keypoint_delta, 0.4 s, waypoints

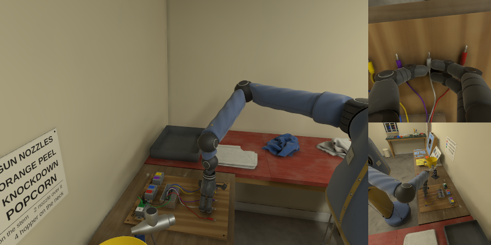R 124 840 1004, 1 100 0, -34 0 -94, 5, tips 0 -16 158, 15 11 160, -15 13 160. Base. Camera 842, 0 36 93, 100 -1 0

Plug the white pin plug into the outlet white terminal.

R500501500498499496501499504t500499500i500500500m500494500 B500500500
